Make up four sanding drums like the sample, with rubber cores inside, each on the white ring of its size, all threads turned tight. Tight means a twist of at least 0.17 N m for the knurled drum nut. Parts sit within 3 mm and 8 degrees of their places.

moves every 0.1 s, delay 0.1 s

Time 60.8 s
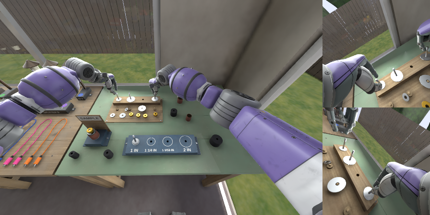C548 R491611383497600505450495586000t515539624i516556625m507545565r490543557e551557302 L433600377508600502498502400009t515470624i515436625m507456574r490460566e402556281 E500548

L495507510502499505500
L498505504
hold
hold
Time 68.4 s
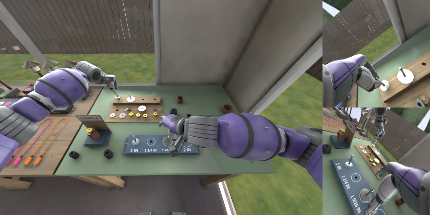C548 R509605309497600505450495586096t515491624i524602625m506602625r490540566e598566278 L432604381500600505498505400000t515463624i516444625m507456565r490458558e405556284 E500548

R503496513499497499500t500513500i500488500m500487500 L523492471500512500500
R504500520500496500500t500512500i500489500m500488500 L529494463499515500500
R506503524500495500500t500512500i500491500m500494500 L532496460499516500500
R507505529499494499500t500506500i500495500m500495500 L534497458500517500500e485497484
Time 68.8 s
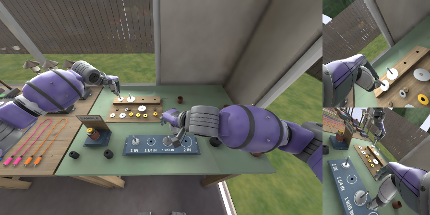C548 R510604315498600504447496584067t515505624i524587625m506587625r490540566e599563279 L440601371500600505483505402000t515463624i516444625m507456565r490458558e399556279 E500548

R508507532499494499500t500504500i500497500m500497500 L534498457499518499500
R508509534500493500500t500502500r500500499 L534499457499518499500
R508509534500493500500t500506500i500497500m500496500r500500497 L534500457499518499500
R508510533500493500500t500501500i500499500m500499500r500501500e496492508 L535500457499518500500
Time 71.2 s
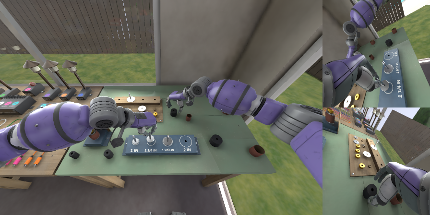C548 R521617356500600500423500564052t515513624i524580626m506581625r490540566e590558289 L489605310504600502413504450000t515463624i516444625m507456565r490458558e396562271 E500548

R499505500 L500502500
R500505500
R500506500 L500501500
R500506500 L500501500
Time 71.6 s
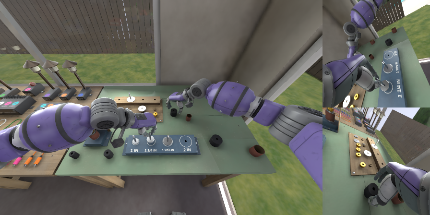C548 R521620356500600500423500564052t515513624i524580626m506581625r490540566e590560289 L489606310504600502413504450000t515463624i516444625m507456565r490458558e396562271 E500548

R500505500 L500502500t502494498m500499499r500499499
R500504500 L500502500
R500505500 L500502500
R500505500 L500503500
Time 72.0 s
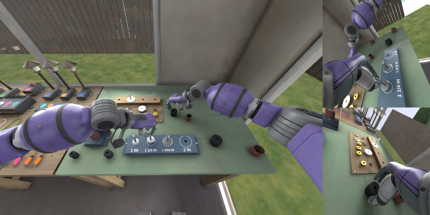C548 R521622356500600500423500564052t515513624i524580626m506581625r490540566e589560288 L489607310504600502413504450000t516463624i516444625m507455564r490458557e396563271 E500548

R500505500 L500504500
L500505500
R500502500t500503500i500497500m500497500 L500505500t500495499i501506498
Rt500509500i500491500m500491500 L500504500
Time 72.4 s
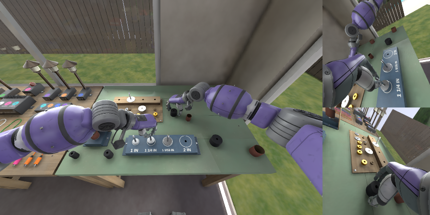C548 R521623356500600500423500564052t515513624i524580626m506581625r490540566e589561288 L489608310504600502413504450000t516462624i516444625m507455564r490458557e396563270 E500548

Rt500512500i500488500m500488500 L500504500
Rt500504500i500498500m500498500r500500499 L500504500
Ri500499500m501500500r499500500 L500504500
Rt500503499i500497499m500498499 L500503500
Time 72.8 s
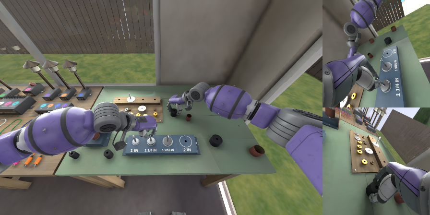C548 R521624356500600500423500564037t515521625i524573626m506573625r490540566e589561288 L489610310504600502413504450000t516463624i516444625m507455564r490458557e396564270 E500548

Rt500507499i500494499m500495499r500500497 L500502500
hold
hold
Rt501507499r500500497
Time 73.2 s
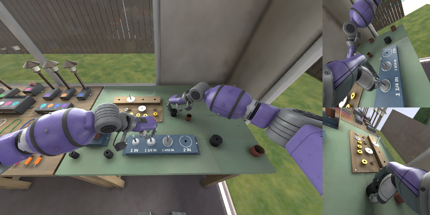C548 R521624356500600500423500564035t515521624i524571625m506571625r490540563e589561288 L489611310504600502413504450000t516463624i516444625m507455564r490458557e396565270 E500548

Rt501506499
Rt501507499r500500497 Lt500496499i500504499
R500498500t501508498i499495499m500496499r500501497 L500500500t500499500i500501500
R500496499t501509498 L500500500500501499500t500501500i500499500
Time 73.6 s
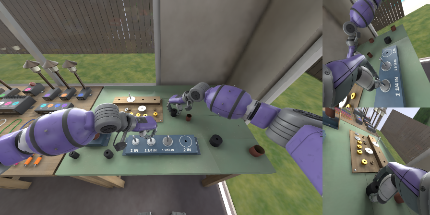C548 R521623356500600500423500564034t515522624i524571625m506571625r490540559e589561288 L489611310504600502413504450000t516463624i516444625m507455564r490458557e396565270 E500548

R499492498m500495499r500501498 Lt500501500i500499500
R499490496r500501498 L500499500t500502500i500498500
R498487492e508492499 L500494500t500503500i500497500
R497486487 L500488500t500504500i500496500
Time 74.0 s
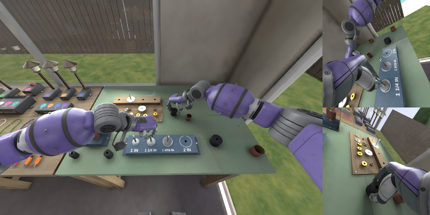C548 R521620355500600500423500564034t515522624i524571625m506571625r490542557e590560288 L489611310505600502413505451001t515465624i516442625m507455564r490458557e396564269 E500548

R496483482t500509499m500496499r500501499 L499483501t500504500i499496500m500500502r500501503
R495482479 L498481504i499497500m500501507r500501505
R494483477t500511498i499494499m500495499 L494486512500497500500i499498500r500502506
R493483475t500512498i499493499 L488489522500495500500m499499504r500501505
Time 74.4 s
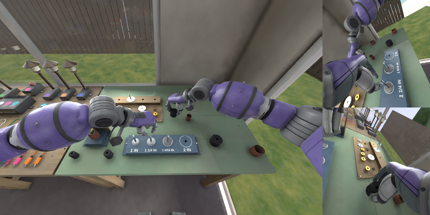C548 R519613347500600500423500564034t515522624i524570625m506571625r490543556e595557286 L488603311505600502413505450007t515469624i516438625m507456568r490459561e395562271 E500548

R494483475t501513497m500494498 L482492533500493500500i500499500m499500502r500501504
R494483475 L478493542500491500500m499500502
R494485475 L477496544500491500500m500500502e501491506
R494486474 L477497545501491501500m500500502e502492508
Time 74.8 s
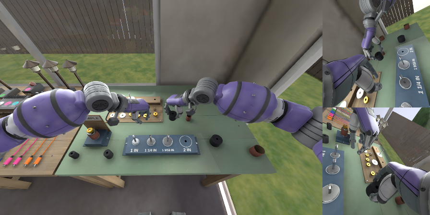C548 R516605334500600500423500564033t515522624i524570626m506571625r490543556e600555283 L479600329504600502421505440008t515469624i516437625m506456572r490460566e395558273 E500548

R493486473 L476498547501490501500
R493487472 L475499547500490500500
R493487473e505495497 L476498546500490500500m500500501
R493489473e504495498 L475499547501490500500
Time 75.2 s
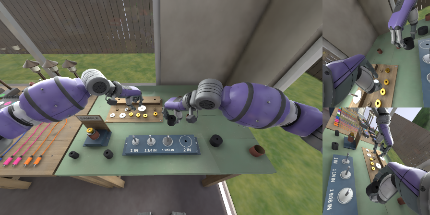C548 R513600324500600500423500564033t515522624i524570626m506571625r490543556e602554282 L469599347504600503429504430008t515469624i516437625m506456573r490460566e397556276 E500548

R494491476 L476500545501490500500
R495494478 L476502545500490500500
R495497481 L477503545501490501500
R496501484 L479504542501491501500
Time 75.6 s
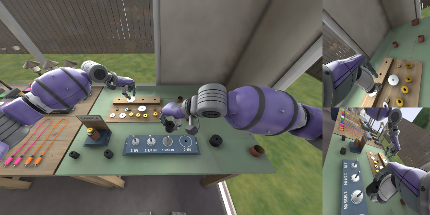C548 R510596313500600500423500564033t515522624i524570626m506571625r490543556e602553281 L458600369503600503442505419008t515469624i516437625m506456574r490460566e405556284 E500548

R497504488 L481504536501492500500
R499505493 L486504528501494500500
R499505496 L491506518501496501500
R500504498 L495505510
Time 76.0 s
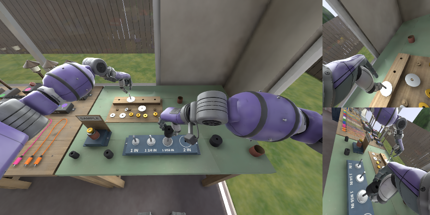C548 R509598309500600500423500564033t515522624i524570626m506571625r490543556e602555281 L451602381503600504449505414008t515469624i516437625m506456574r490460566e411555289 E500548

R500503500t500510498i499494499 L498503504
R500501500t500508499i499495499m500496499 L500501501500499500500
hold
hold
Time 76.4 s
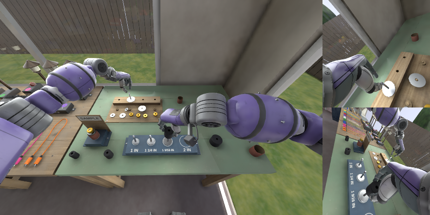C548 R509599309500600500423500564034t515522624i523570626m506571625r490543556e602556280 L451603383503600504450505413008t515469624i516437625m506456574r490460566e413555291 E500548

Rt500508498
R499501501501500501500t500507499i500496499m500497499 L500501500
R499503502r500500501 L501503500
R499504501t501506499i500497499 L501505500
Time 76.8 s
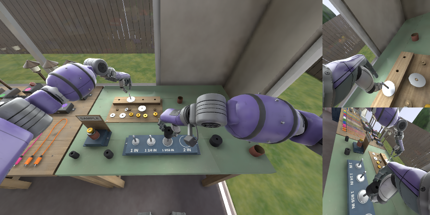C548 R509600309500600501423499564034t514521624i524570625m506571625r490543556e602556280 L451604383503600504450505413008t515469624i516437625m506456574r490460566e413556291 E500548

R500503500r500499502 L501506500
R500503500m500498500 L500505500
R500503500 L500505500
R500503500r500500501 L500505500
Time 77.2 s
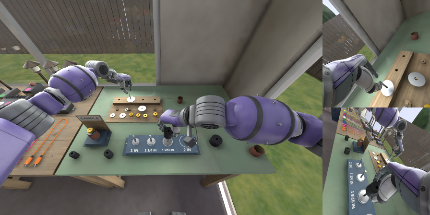C548 R509601309500600501423499564034t515521624i524570625m506571626r490542558e602557280 L451606383503600504450505413008t515469624i516437625m506456574r490460566e414557290 E500548

R500503500m500497499 L500506500
R500502500t500505499r500500501 L500506500
R500502500 L500506500
R500504500 L500506500
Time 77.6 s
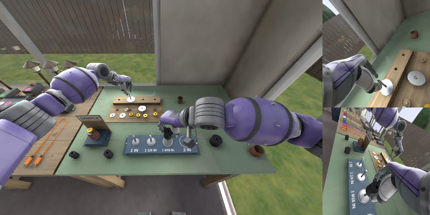C548 R509602309500600501423499564035t515521624i524570625m506571625r490542559e602557279 L451608383503600504450505413008t515469624i516437625m506456574r490460566e414557290 E500548

R500505500 L500506500
R500505500 L501506500
R500505500 L501505500
R500506500 L500503500
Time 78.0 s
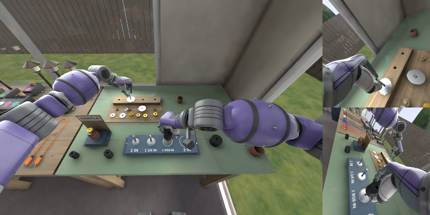C548 R509604309500600501423499564035t515521624i524570625m506571625r490542559e602558279 L451611383503600504450505413008t515469624i516437625m506456574r490460566e415559290 E500548

R500506500 L500502500
R500505500 L500501500
R500505500t501506499i499498500m500498499r500500501 Lt500497500i500503500
R500505500 Lt500495500i500504500
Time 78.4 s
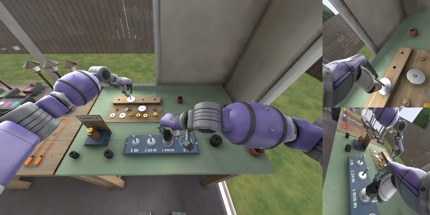C548 R509607309500600501423499564035t515521624i524570625m506571625r490542559e602560278 L451612383503600504450505413008t515469624i516437625m506456574r490460566e415559290 E500548

R500505500 Li500504500
R499505500 Lt499495500i500505500
R499505500 Lt500496500i501505500
R500505500 Lt500495500i501505500
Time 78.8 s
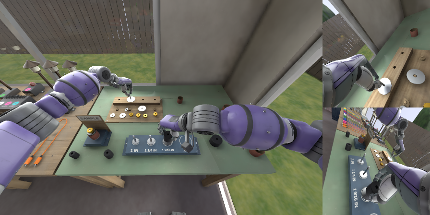C548 R509609309500600501423499564035t515521624i523571626m506571625r490542560e602561278 L451612383503600504450505413000t515464625i516443626m506456574r490460566e415559290 E500548

R500505500 Lt500499500i500502500
R500505500 Lt500495498i500505498m500500499r500500499
R500505500 Lt501493497i501507497m500500497r500500497
R500506500
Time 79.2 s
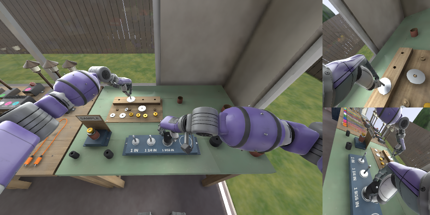C548 R509611309500600501423499564035t515521624i523571626m506571625r490542560e602562277 L451611383503600504450505413000t515463625i516444626m506456574r490460565e415559290 E500548

R500506500 Lt501491498i501508498m500500497r500500497
R500505500 Lm500500497r500500497
R500505500 Lm500500497
R500505500 Lm500500497r500500497
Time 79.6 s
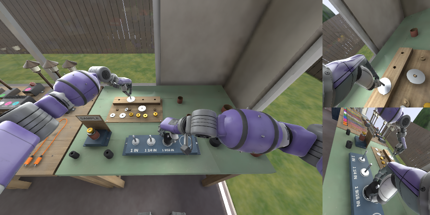C548 R509614309500600501423499564035t515521624i523571626m506571625r490542560e601563277 L451611383503600504450505413000t515462625i516444626m506456570r490460561e415559290 E500548

R500505500e500499501
R500504500t499505499 Lm500500497r500499498
R500502501
hold
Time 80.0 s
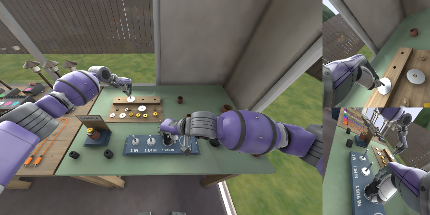C548 R509615309500600501423499564035t515521624i523571626m506571625r490542560e601563277 L451611383503600504450505413000t515462625i516444626m506456566r490459558e415559290 E500548

Lm500500498r500499499
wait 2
R500501500500501500500t500504500i500498500 L500495500
R500500500500502500500t500501500i500499500m500499500 L500490500e495493501
Rt500499500i500501500m500501500 L500484501e495490501
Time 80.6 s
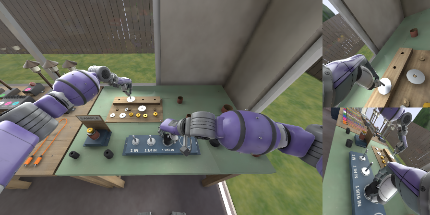C548 R509615309499600501424499565035t515521624i523571626m506571625r490542560e601563277 L451610383502600504450505413000t515462625i516444626m506456564r490458557e415559290 E500548

R500499500t500499500i500502500m500502500 L501482499
R500496500t500498500i500503500m500502500 L507483494
R500491500t500498500i500503500m500503500 L514487487
R500482500t500494500i500507500m500506500r500500501 L525490477
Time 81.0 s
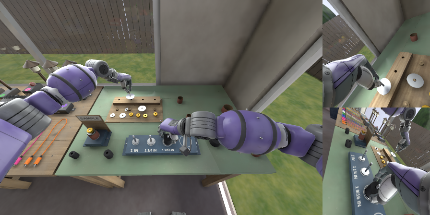C548 R509614309500600501424499565039t515519624i524573626m506573625r490542560e601563277 L453603381502600504450505413000t515462625i516444626m506456564r490458557e412555290 E500548

R501477500t500498500i500503500m500502500r500499504 L533492469
R502478499t500494500i500507500m500506500r500499504 L539492465
R504481500t500492500i500509500m500509500r500499504 L541493463
R512488501500501500500r500499503 L541495462
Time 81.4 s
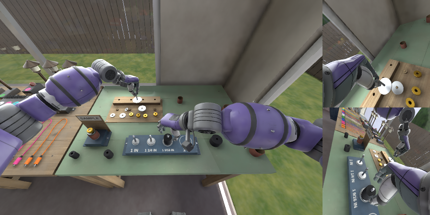C548 R510604309500600501424499565054t515512624i524582626m507581625r490541564e603558278 L470599366502600505450505413000t515462625i516444626m506456564r490458557e408557286 E500548

R521495501500502500500 L541496463
R532500501500502500500 L542497462e507505503
R541503501500503500500 L542497462
R545505501499503500500 L541497463
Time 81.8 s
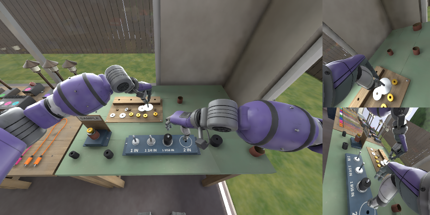C548 R520603310500600501426499567063t515508624i524586626m507586625r490540566e609555273 L485598351502600505450505413000t515462625i516444626m506456564r490458557e409559286 E500548

R546507501499503500500 L541498463
R547509502500504500500 L542499463
R545509502500504500500 L541500463
R546511502500504500500 L541501462e530510510
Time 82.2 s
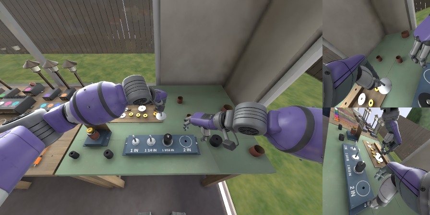C548 R543607310499600500430499572063t515508624i524586626m507586625r490540566e622545253 L506597333503600504450505413000t515462625i516444626m506456564r490458557e420565290 E500548

R546511502500504500500 L541502463e533510510
R544512501500503500500 L541504463e537512508
R540513501500503500500 L539506465e538513505
R533512501 L533508470e534512502
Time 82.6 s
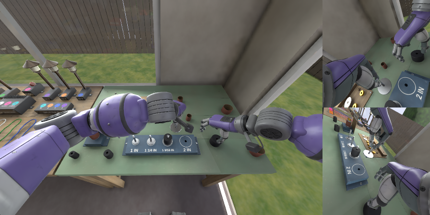C548 R562612311499600501434499575063t515508624i524586626m507586625r490540566e626538242 L523599317503600504450505413000t515462625i516444626m506456564r490458557e436570293 E500548

R524511501500502499500 L525510477e526510499
R515509501 L516510485500501500500
R508507500500501500500 L508509492
hold
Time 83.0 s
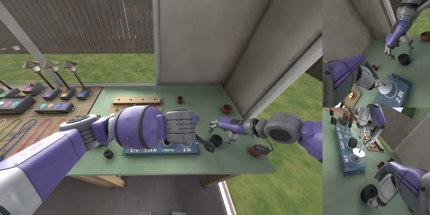C548 R569616311499600501436499577063t515508624i524586626m507586625r490540566e627537240 L531603310502600504450505414000t515462625i516444626m506456564r490458557e443573293 E500548

L500501500
hold
R500500501
hold
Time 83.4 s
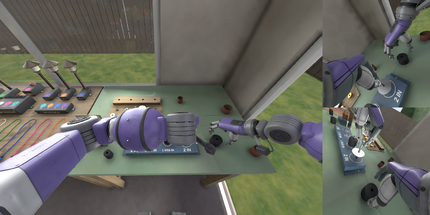C548 R569616311499600501436499577063t515508624i524586626m507586625r490540566e627537239 L531604310503600504450505414000t515462625i516444626m506456564r490458557e443574292 E500548

hold
hold
R500501500 L500500500
R500502500 L500502500
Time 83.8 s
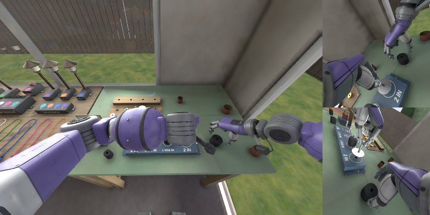C548 R569616311499600501436499577063t515508624i524586626m507586625r490540566e627537240 L531604310503600504450505414000t515462625i516444626m506456564r490458557e443574292 E500548

R500504500499500499500 L500503501
R499505500 L500503501501499500500
R499505500 L500503500
R500506499 L500503499
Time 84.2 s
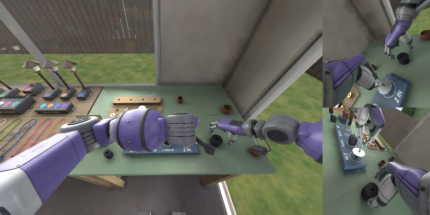C548 R569618311500600500436500577063t515508624i524586626m507586625r490540566e626538241 L531605310502600505450506413000t515462625i516444626m506456564r490458557e443575292 E500548

R500506500
R500505500 L500501500
R500505500 L500501500
R500505500 L500502500
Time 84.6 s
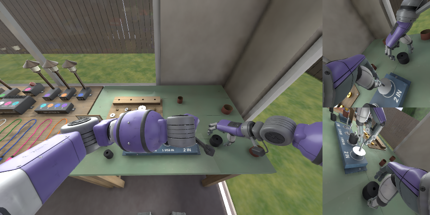C548 R569621311500600500436500577063t515508624i524586626m507586625r490540566e626539241 L531606310503600505450506413000t515462625i516444626m506456564r490458557e443575292 E500548

R500506500 L500502500
R500506500
R500505500 L500502500
R500503500 L500503500
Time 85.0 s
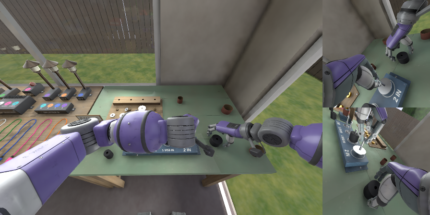C548 R569623311500600500436500577063t515508624i524586626m507586625r490540566e626540242 L531607310503600505450506413000t515462625i516444626m506456564r490458557e443575291 E500548

L500504500
L500505500
Rt500507500i500496500m500494500 L500505500
R500500500t500512500i500490500m500489500 L500505500
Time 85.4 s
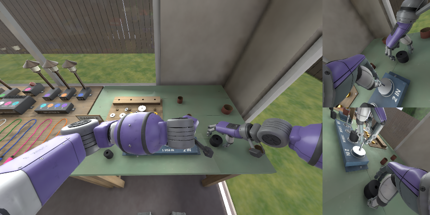C548 R569623311500600500436500577062t515509624i524586626m507585625r490540566e626540242 L531609310502600505450506413000t515462625i516444626m506456564r490458557e443576291 E500548

Ri500489500m500489500 L500505500
Rt500504500i500496500m500495500 L500505500
Rt500499500i500499500m500499500 L500504500
Rt501503499i500498499m500498499r500500499
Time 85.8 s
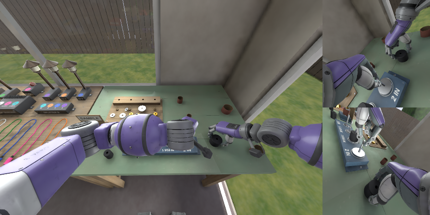C548 R569623311500600500436500577047t515516625i524577626m507577626r490540566e626540242 L531611310503600505450506413000t515462625i516444626m506456564r490458557e443577290 E500548

Rt501507499i500496499m500496499r500500497 L500501500
hold
Rt500507500i500496500r500500497
Rr500500497
Rt500507499m500496499
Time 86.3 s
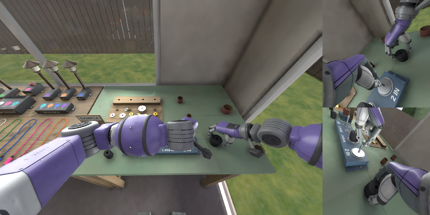C548 R569623311500600500436500577045t515516624i524576625m507577625r490540562e626540242 L531611310503600505450506413000t515462625i516444626m506456564r490458557e442577290 E500548

Rr500500497 Lt500494498i501505498m500500501r500499500
Lt499506501i500491502m500502512
Lt500523503i501474503m499495537r500501503
Rr500501499 Lt499536501i504463501m499461556r500501505
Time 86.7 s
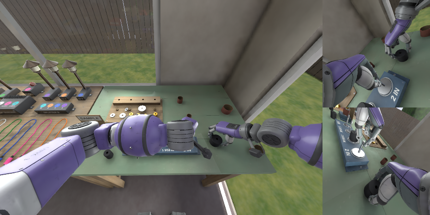C548 R569623311500600500436500577045t515516624i524576626m507577625r490540559e626540242 L531611310503600505450506413000t515463625i516443626m506457567r490457557e442577290 E500548

Lt501538498i505467498m501445547r500501505
L500501500t501529496i503476496m503450524r500501506
Rr500501499 Lt501518496i503488497m500474504
Li503492498m500485499
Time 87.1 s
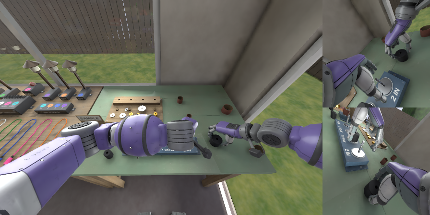C548 R569623311500600500436500577045t515516624i524576626m507576625r490541558e626540242 L531611310503600505451506413084t515504625i521402626m507409626r490459563e442577290 E500548

hold
hold
R500496500 L500495500
R499491500t500511499i499495499m500494499r500501499 L500489500
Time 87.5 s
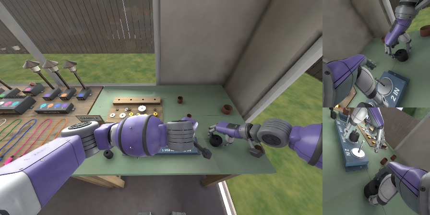C548 R569623311500600500436500577045t515516624i524576626m507576625r490542558e626540242 L531611310502600505451506413096t516512623i524394624m507394625r490460566e442577290 E500548

R494483499500499500500t501513498i499494499 L500483500
R489477499500498500500t501514498i499493499m500493499r500501499 L498481500
R480472499500497500500 L490482500499501500500e491489506
R472469499500496500500m499493498r500500499 L479484501499503500500
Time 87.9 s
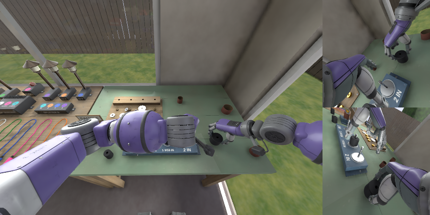C548 R567617311500600500435500576044t515517624i524575625m507576625r490543557e626539241 L531605310503600505451506413096t516512623i524394624m507394625r490460566e443575291 E500548

R466470499500496500500 L467487502499504501500
R463472498500496500500 L457488502499505501500
R462474498500495500500e494504523 L453489502498505501500
R460476497500495501500 L450490503498505501500
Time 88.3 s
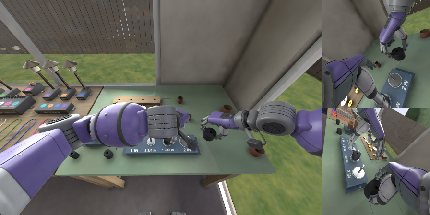C548 R551603310500600500430500571044t515517624i524575625m506576625r490543556e624540249 L515598310502600503445504417096t516512623i524394624m507394625r490460566e423569289 E500548

R463482498500495501500 L451492503498505501500e448480481
R466489498500495500500 L453494502498505501500e452479478
R472496499500496500500 L461495501499505501500e461481478
R479502499500497500500 L469495501499504501500
